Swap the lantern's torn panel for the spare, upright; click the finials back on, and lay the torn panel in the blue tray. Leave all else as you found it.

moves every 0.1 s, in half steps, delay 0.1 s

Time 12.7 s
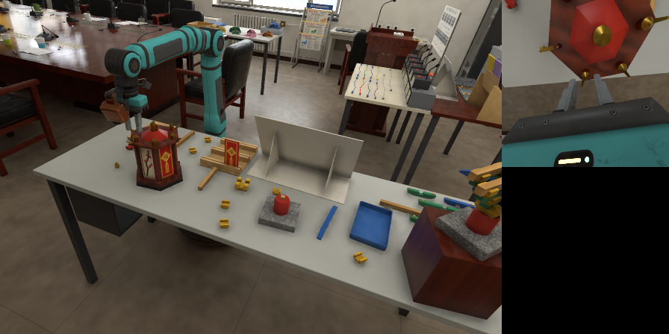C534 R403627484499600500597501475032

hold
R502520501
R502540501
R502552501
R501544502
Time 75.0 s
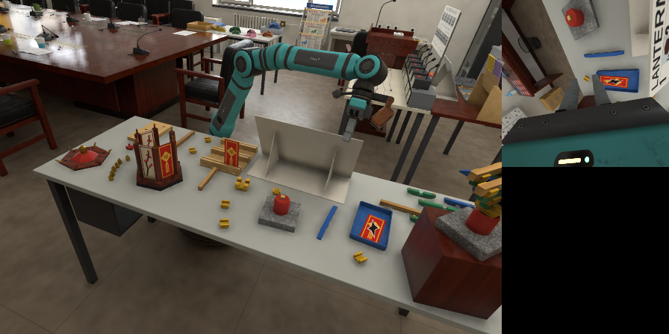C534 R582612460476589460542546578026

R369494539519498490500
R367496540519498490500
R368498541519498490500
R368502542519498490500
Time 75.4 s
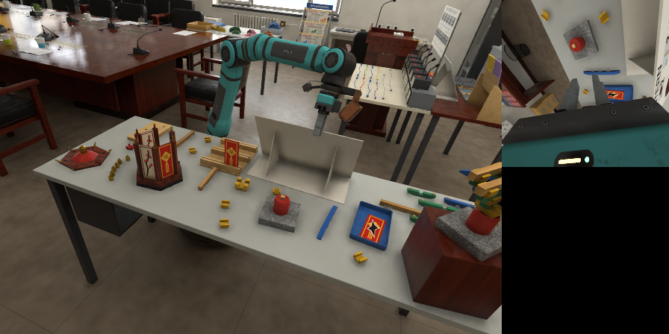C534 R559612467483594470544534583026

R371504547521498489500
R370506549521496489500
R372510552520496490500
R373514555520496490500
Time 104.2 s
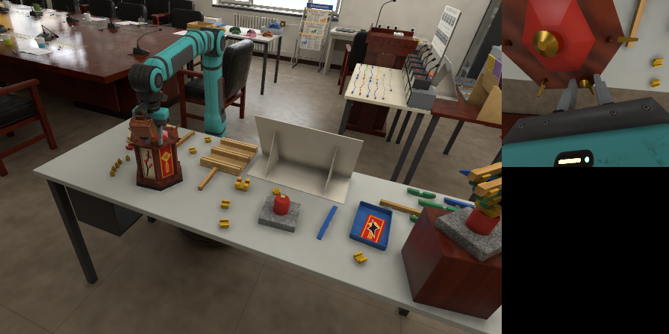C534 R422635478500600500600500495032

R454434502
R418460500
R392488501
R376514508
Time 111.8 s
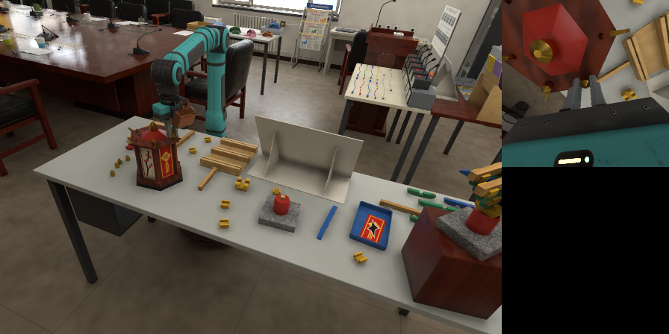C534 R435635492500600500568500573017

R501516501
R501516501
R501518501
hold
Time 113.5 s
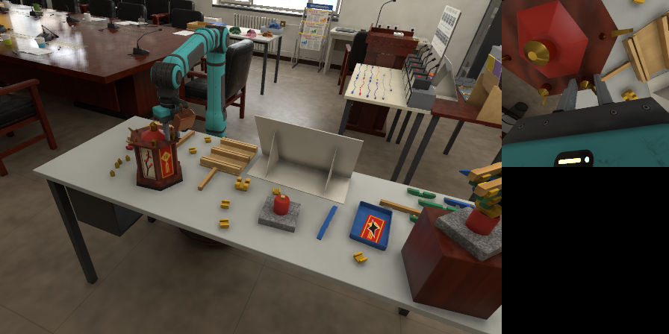C534 R435636492500600500568499573032

R448434483499520501500
R413462471500528500500
R387490462500532500500
R371516462500534500500
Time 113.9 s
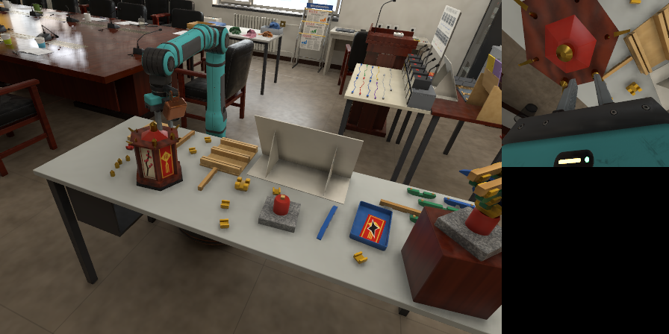C534 R427625489500600500575500566032

R367528472500534500500
R365532490500534500500
R365532504501536503500
R367534524501536503500
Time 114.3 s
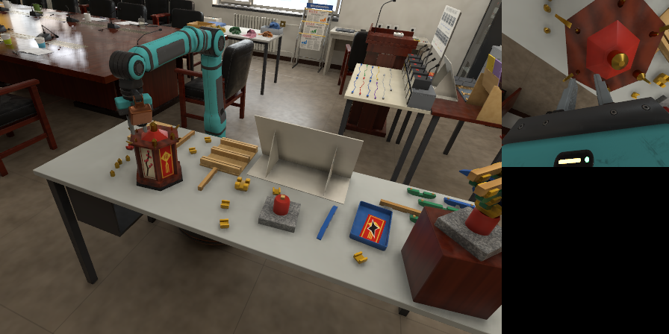C534 R404629484501600500587499549032

R373538536501536503500
R384558542499534502500
R401582539499534502500
R426606532499534502500
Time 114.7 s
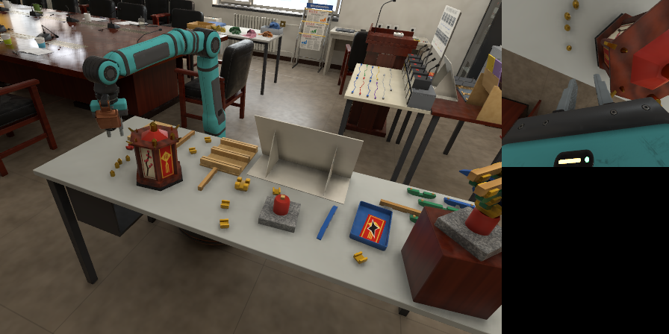C534 R382636488501600500596499529032

R449622524501536502500
R468630516502534502500
R482630512500532502500
R491608507500526502500
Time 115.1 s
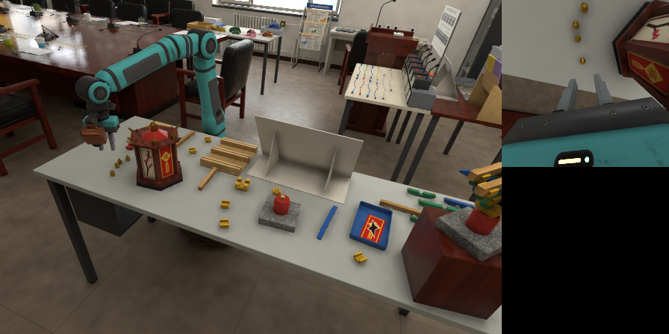C534 R370657493501600500600499508032

R500580506498518502500
R502544502
R502520502
R502504502500500500500
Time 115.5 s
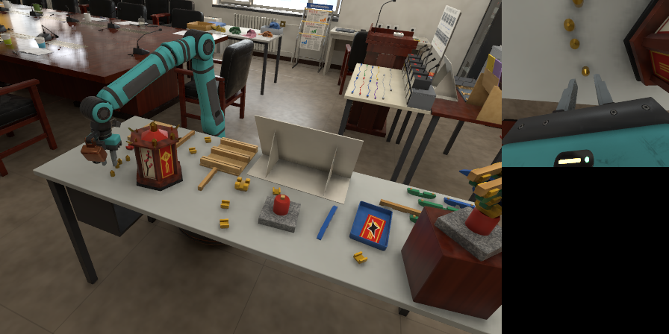C534 R369673493500600500600500495032

R502498502
hold
hold
hold
hold
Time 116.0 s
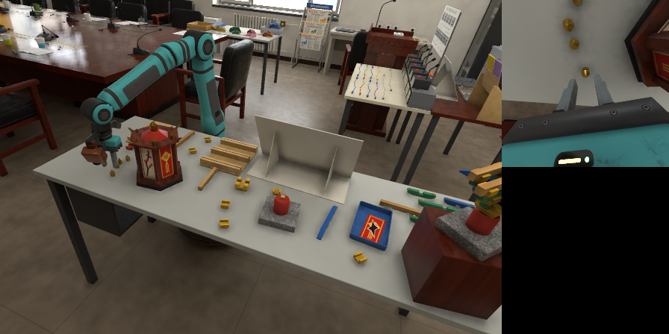C534 R369674493500600500600500495032

R504496502
hold
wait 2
R502522502
R502546502
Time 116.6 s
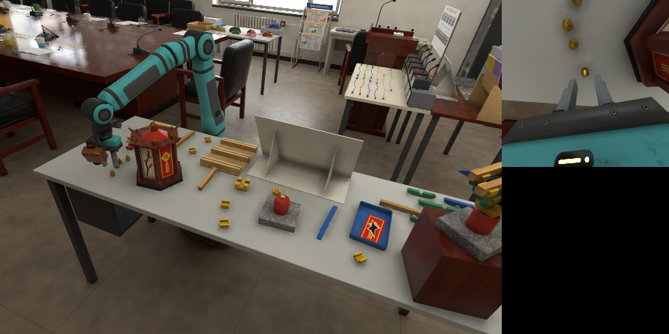C534 R369674493500600500600500495032

R502558502
R500548500
R502528502
hold
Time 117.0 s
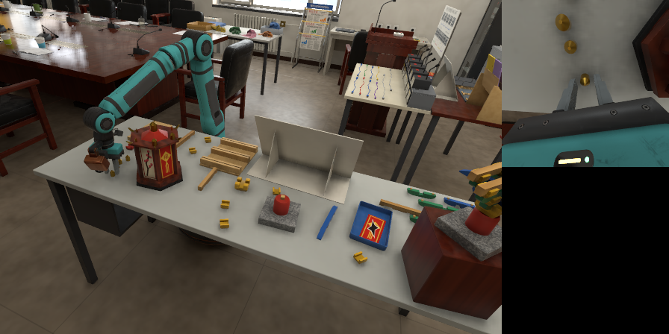C534 R369683493500600500600500495032

R502502502
hold
R500498502500500500468
hold
hold
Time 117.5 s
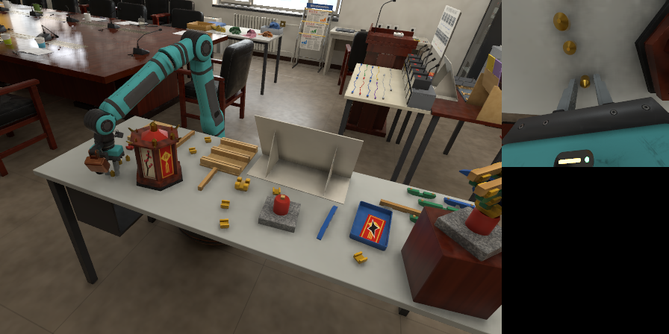C534 R369684493500600500600500495022

hold
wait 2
R502474502
R502446502
R504410502500504500500
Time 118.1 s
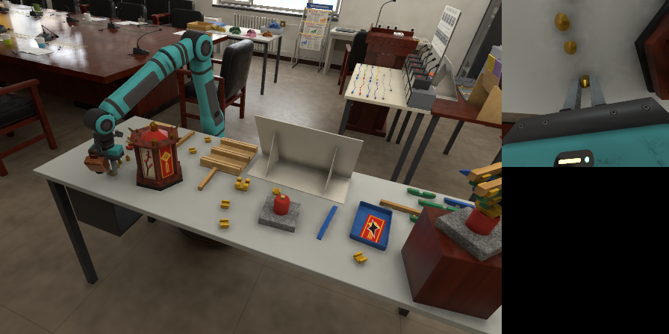C534 R369683493500600500600500495017

R506388500500508500500
R510376499500510500500
R514374497500510500500
R522374494500510500500
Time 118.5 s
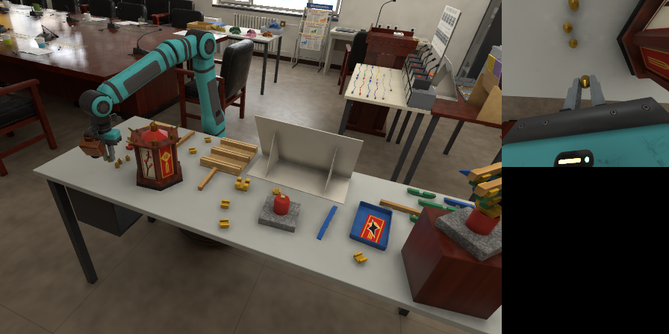C534 R370664493500600500600500491017

R531376493500512500500
R547382488500512500500
R564392483500512500500
R585412476500510500500
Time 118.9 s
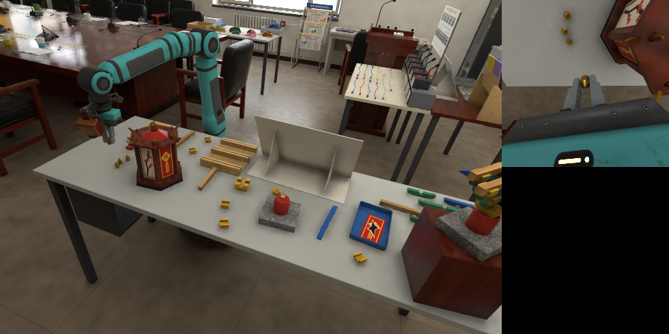C534 R376643491500600500599500484017

R599434473500510500500
R609454471500510500500
R606466470500510500500
R587476477500508498500
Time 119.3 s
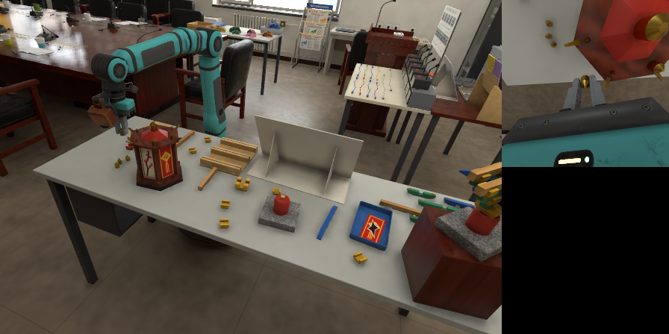C534 R395631486499600500597501477017

R562486483500506498500
R535494493
hold
hold
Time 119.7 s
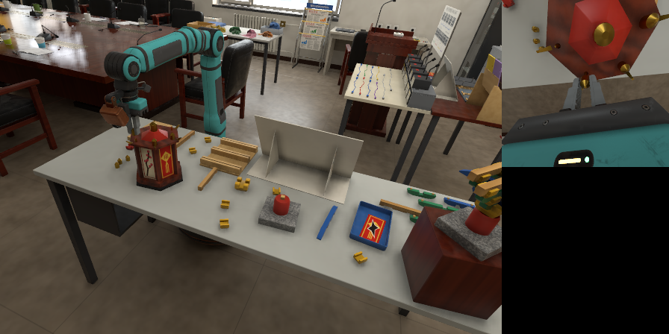C534 R403629483500600500597500474017

hold
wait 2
R502508499
R502518499
R502524499
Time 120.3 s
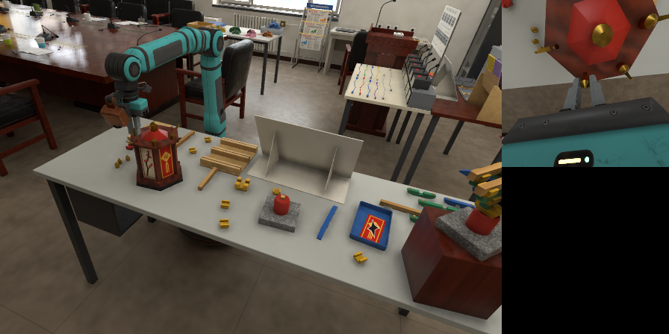C534 R403630483500600500597500474017

R501524502
R501522502
R501520504
R502518501
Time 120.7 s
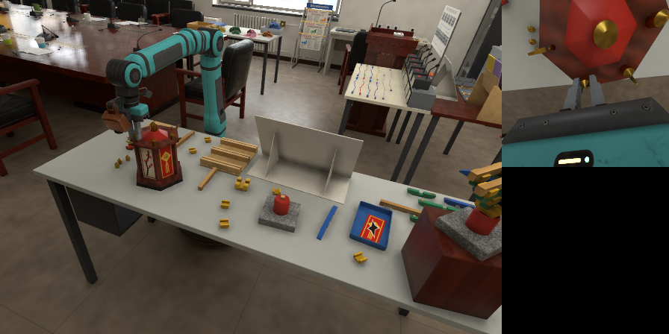C534 R403635483500600500597500474017

R502514501
R502516501
R501518502
R500518500
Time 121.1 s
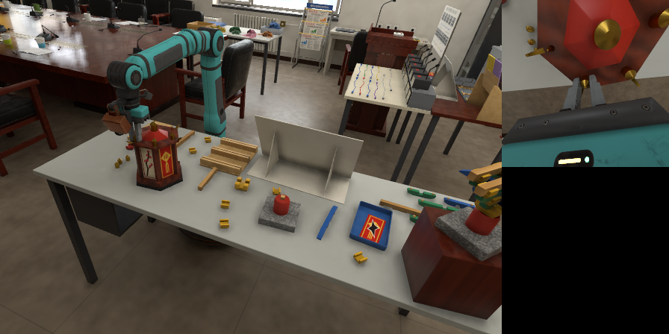C534 R403636483500600500597500474017

hold
hold
hold
hold
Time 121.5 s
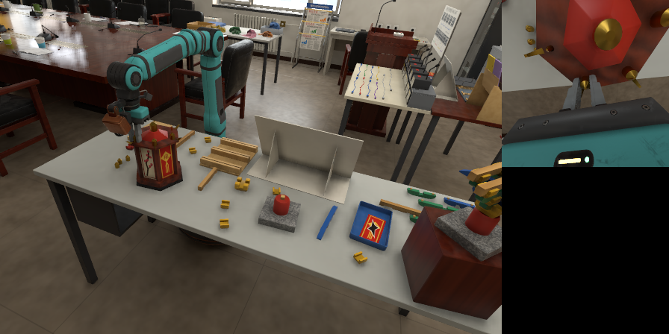C534 R403637483500600500597500474017

R502506501
R502500501500500500515
hold
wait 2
R501490504
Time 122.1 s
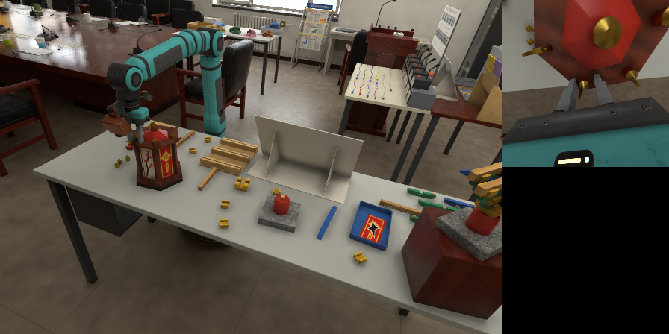C534 R403638483500600500597500474032

R501470504
R500444506500498500500
R487424522500496500500
R472422543500494500500
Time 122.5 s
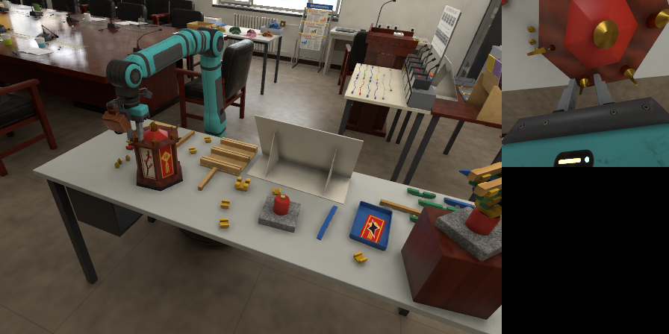C534 R403634483500600500597500474032

R450444571500492500500
R435474594500492500500
R427504608500492500500
R424526609500490500500
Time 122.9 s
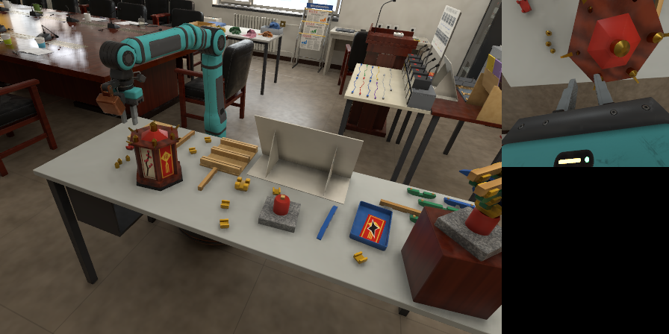C534 R396623493500600500598500479032

R429550602500490502500
R435570594500490502500
R445592581500490502500
R454608566500490502500
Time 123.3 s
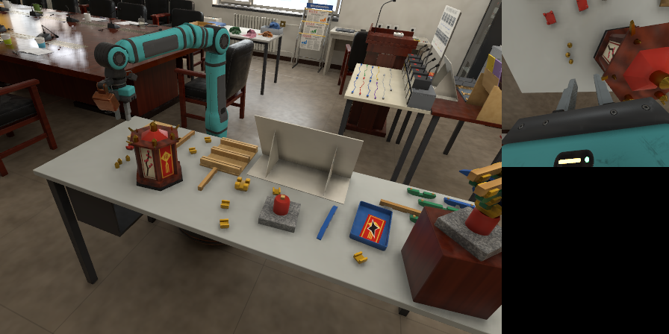C534 R383631511501600499599499484032

R467622549502490502500
R477628537502490502500
R487628526500492502500
R492624517500492500500
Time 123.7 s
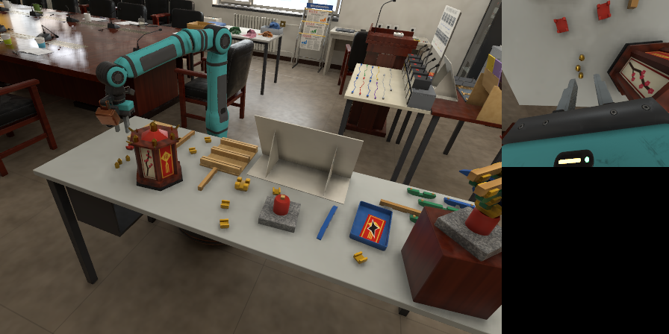C534 R376651521500600500600500490032

R497604510500494500500
R498578504500494500500
R502544502
hold
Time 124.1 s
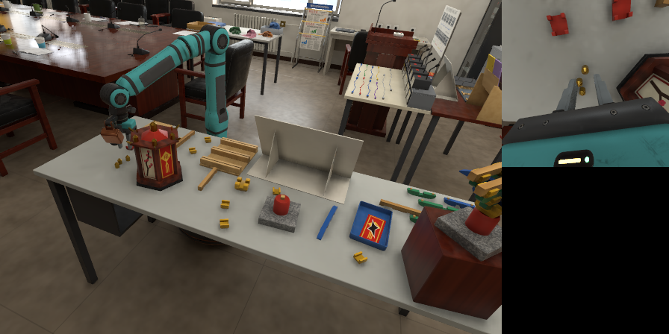C534 R374671523501600500600499494032

R502502502
hold
hold
R502512502
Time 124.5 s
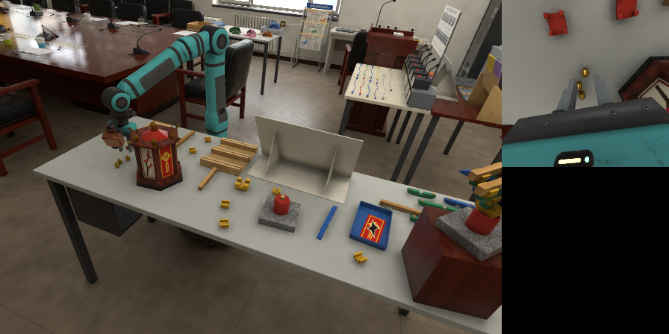C534 R375674523500600500600500495032

R502528502
R502542502
R502544502
R502538502
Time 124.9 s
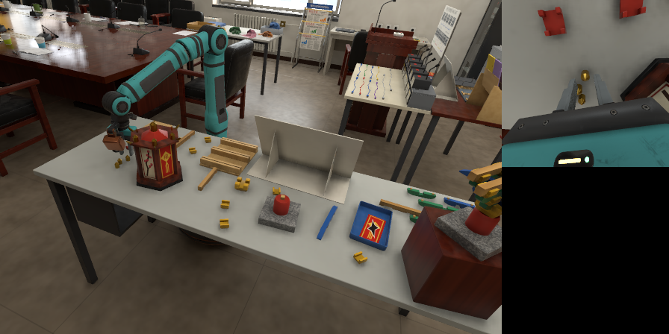C534 R375679523500600500600500495032

R502530502
R502516502
hold
hold
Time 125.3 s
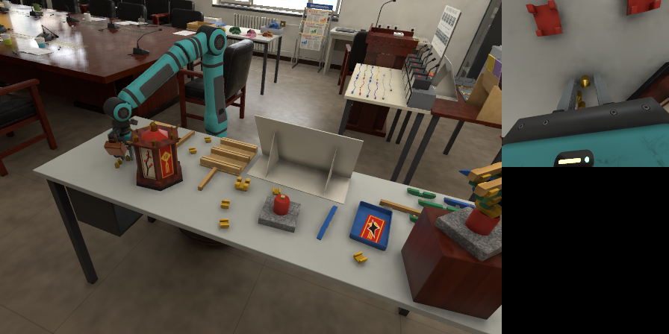C534 R375684523500600500600500495032

R502498502500500500468
hold
hold
hold
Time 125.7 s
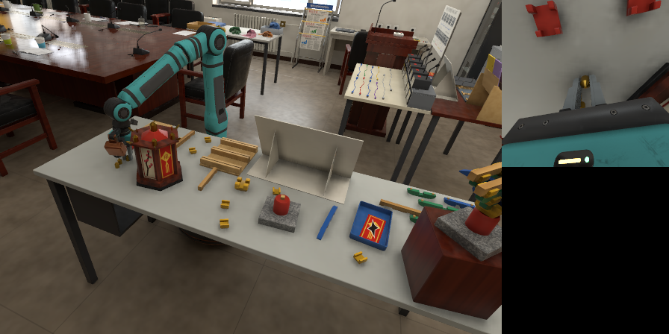C534 R375684523500600500600500495017

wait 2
R502470502
R502438502
R502398502498504502500
R502376502500508502500
R508362500500510500500
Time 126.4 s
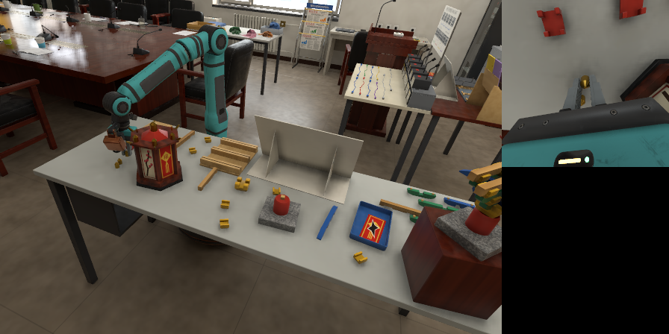C534 R375676523500600500600500495017

R516358497500510500500
R532362493500508500500
R545366491500508500500
R567380486500508500500
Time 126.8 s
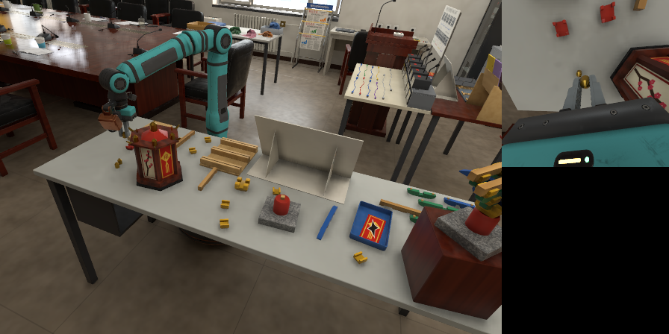C534 R377652523500600500599500489017

R586396481500510498500
R610422477500510498500
R623444473500510498500
R633470469500508500500
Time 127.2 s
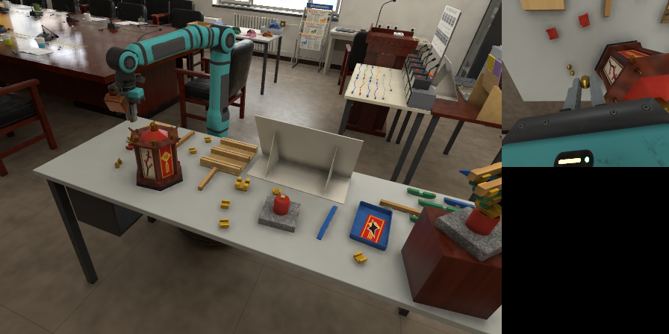C534 R390633519499600500599500483017

R637484469500508500500
R637494469500508498500
R631496471500510498500
R608500478
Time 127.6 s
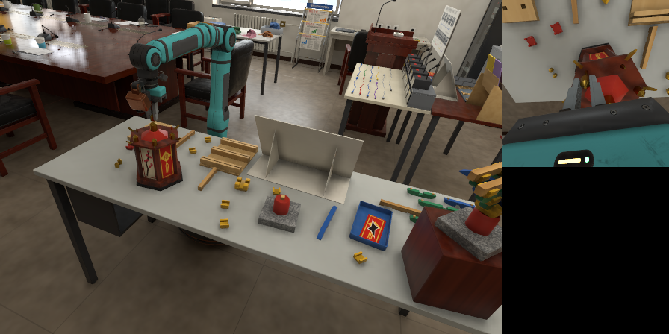C534 R414629514499600500598501478017

R578504483500506498500
R543504491
hold
hold
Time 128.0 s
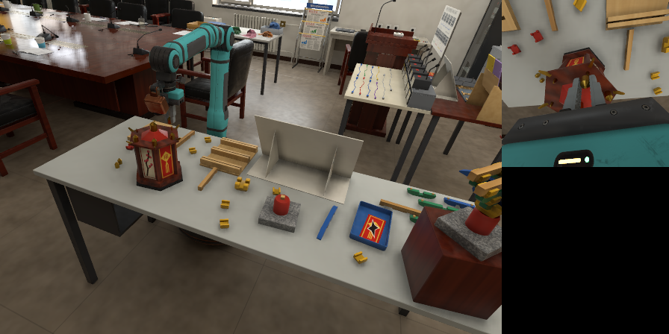C534 R429629510499600500597501474017

hold
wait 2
R501500502
hold
hold
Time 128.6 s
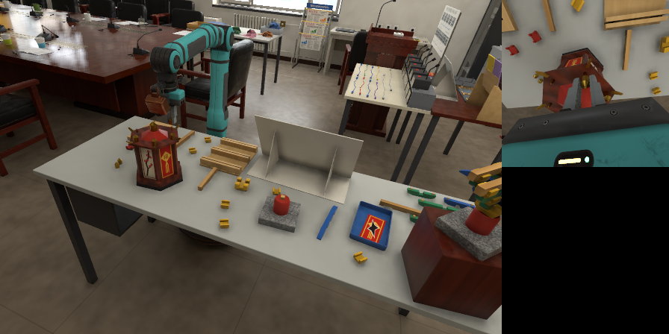C534 R430629510500600500597500474017

hold
R501508502
R501518502
R501526502
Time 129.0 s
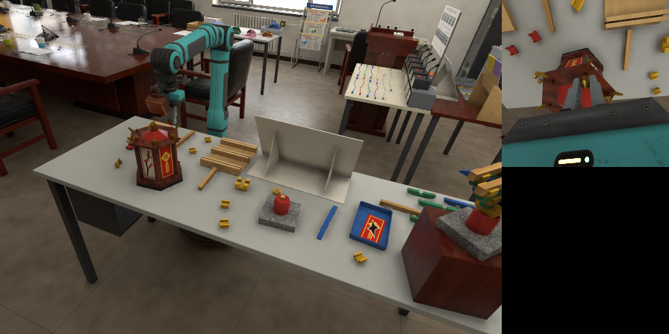C534 R430630510500600500597500474017

R501524502
R501522502
R501520502
R501518502
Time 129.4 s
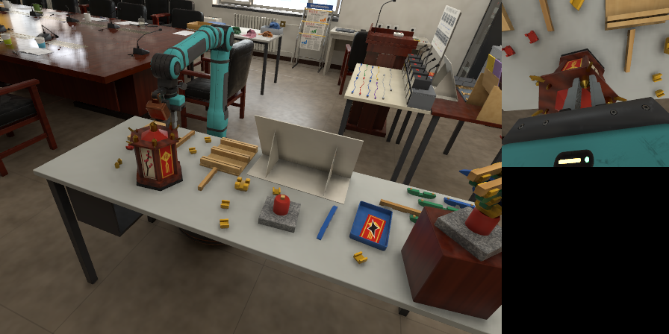C534 R430635510500600500597500474017

R501516502
R501518502
R500520500
hold
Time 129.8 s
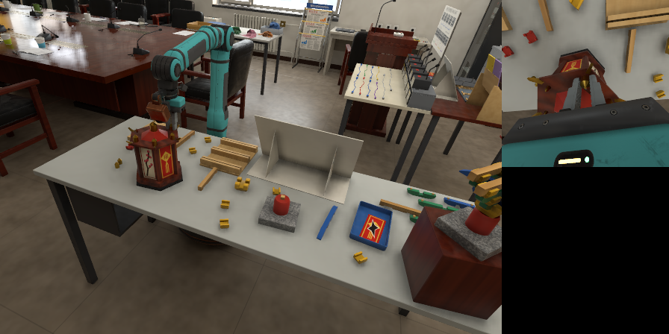C534 R430636510500600500597500474017

R500518500
hold
hold
hold
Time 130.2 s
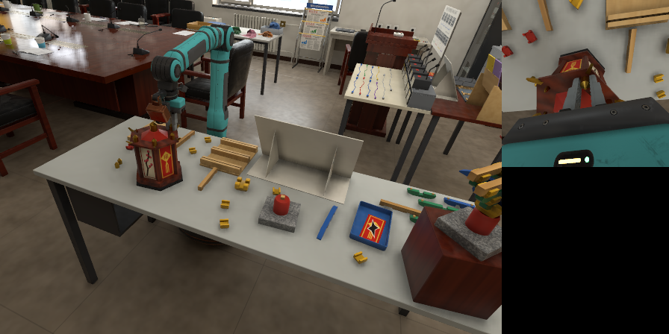C534 R430637510500600500597500474017

R501506502
R501502502500500500515
R501500502
hold
hold
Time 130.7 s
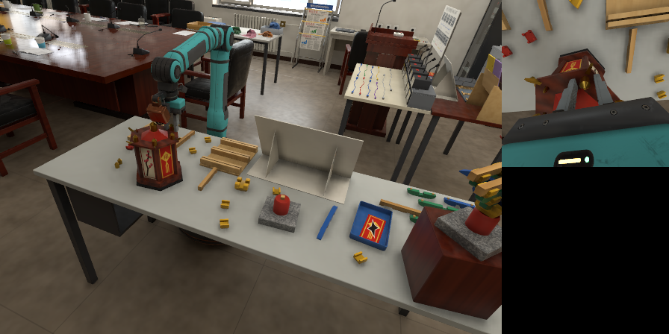C534 R430638510500600500597500474032

R499492504
R499470502
R497442503
R482420509500496500500
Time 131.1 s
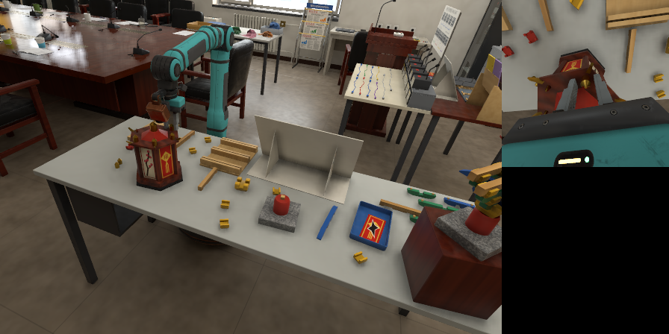C534 R429635510500600500597500474032

R460416519500494500500
R425444530500492500500
R397478540500492500500
R378514539500492500500
